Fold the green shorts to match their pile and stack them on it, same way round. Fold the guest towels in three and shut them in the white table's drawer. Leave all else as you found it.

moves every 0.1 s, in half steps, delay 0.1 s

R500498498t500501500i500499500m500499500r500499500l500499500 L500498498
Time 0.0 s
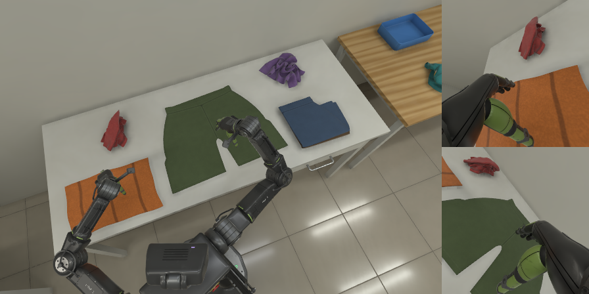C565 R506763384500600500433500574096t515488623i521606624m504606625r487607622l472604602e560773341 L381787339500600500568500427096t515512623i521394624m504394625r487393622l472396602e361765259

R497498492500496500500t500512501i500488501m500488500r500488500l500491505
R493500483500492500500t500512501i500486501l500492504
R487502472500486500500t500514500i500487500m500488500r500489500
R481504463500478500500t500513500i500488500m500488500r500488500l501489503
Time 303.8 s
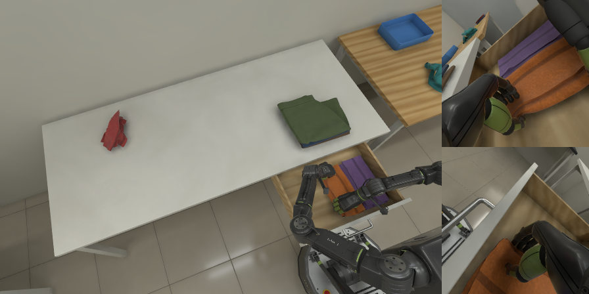C565 R650843322510599504408510462035t515522624i521572625m504572625r488572621l472574609e741783344 L633843362510599504408510462035t515478624i521428625m504428625r488428621l472426610e580778286

hold
R493498495 L493498495
R482498489498500502500 L484496491498500502500
R471494485499500504500 L473492487499500504500
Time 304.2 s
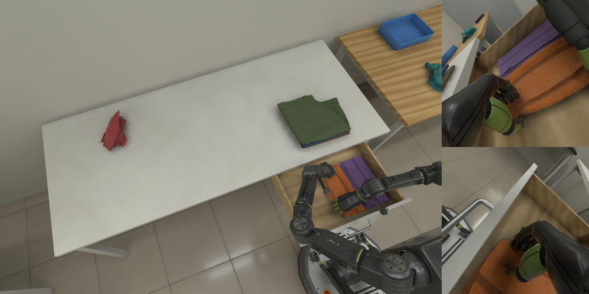C565 R649843321509599503408510462035t515522624i521572625m504571625r488572621l472574609e740784344 L632843361509600504408510462035t515478624i521428625m504428625r488428621l472426610e579778286

R466488482499500506500 L465486484499500506500
R464482482499500506500 L464480482497502505500e477478488
R465476484497500507500 L466474484497502505500
R469464485 L469466485499500504500
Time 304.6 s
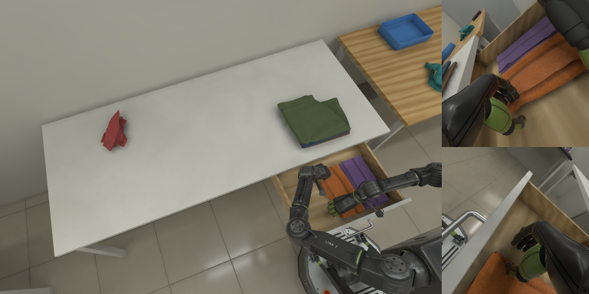C565 R642840318505600502408506462035t515522624i521572625m504571625r488572621l472574609e735785343 L625840358505600502407506463035t515478624i521428625m504428625r488428621l472426610e575775283

R475454486498500502500t500499500i500501500m500501500r500501500l500502500 L473458487t500501500i500499500r500499500l500499500
R480448490499500504500 L480452490498500502500
R486450492 L484450493
R488448492 L489448494496500503500
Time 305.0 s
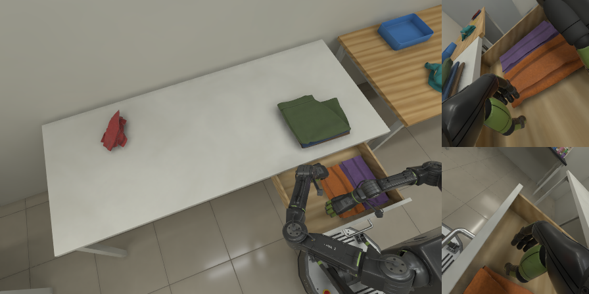C565 R636831316503600501407503462036t515521624i521572625m504572625r488573621l472575609e730783344 L619831356503600502407504462036t515479624i521427625m504428625r488427621l472425610e570770280

R491446494498500502500 L491446494497500505500
R493446495499500504500 L493444495
R495446495t500498500i500503500m500503500r500503500l500502500 L493446495t500503500i500498500m500497500r500497500l500497500
R497444494 L497446496498500502500e490474502
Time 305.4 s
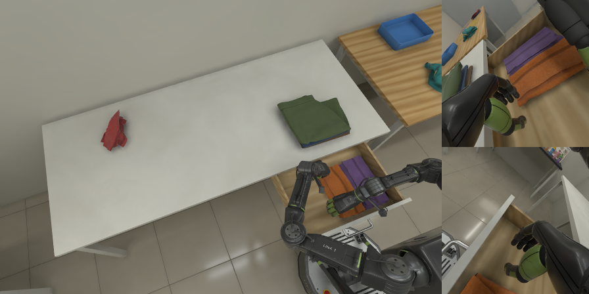C565 R634820314501600500407501462037t515521624i521573625m504573625r488573621l472575609e727780346 L616820355501600500407501462036t515479624i521427625m504428625r488427621l472425610e567765279

R497446494i500502500 L498444498e491470504
R497446496 L498446498e492476501
R500446498 L498446498e492476499
R500446498 L498446500
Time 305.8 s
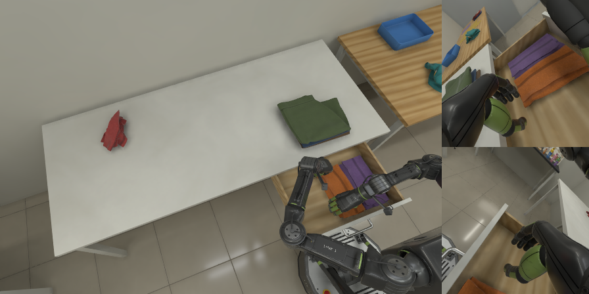C565 R633809314501600500407501463041t515519624i521575625m504575625r488576621l472577609e724775349 L615809355500600500407500462041t515481624i521425625m504425625r488424621l472422610e565759279

R500446498 L498446500
R500448498 L498448502
R502454498 L500452502
R502464498 L502462502
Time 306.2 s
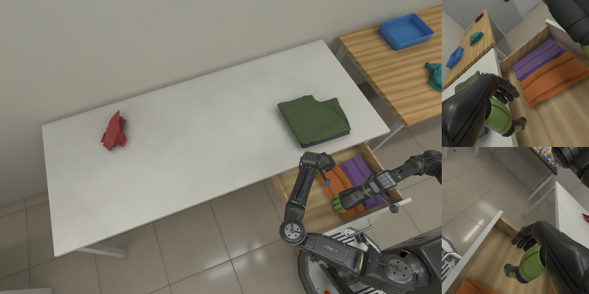C565 R632798313501600500407501463041t515519624i521575625m504575625r488576621l472577609e722770351 L614798355500600500407500462041t515481624i521425625m504425625r488424621l472422610e564755280

R502474500e498482509 L502474500
R502486500 L502486500
R502494500
hold
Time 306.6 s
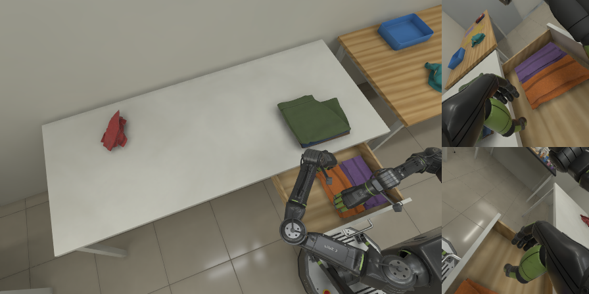C565 R632793313501600500407501463041t515519624i521575625m504575625r488576621l472577609e720766353 L614794355500600500407500462041t515481624i521425625m504425625r488424621l472422610e563753280

hold
B500501500
B502504500
B504508500
B506512500
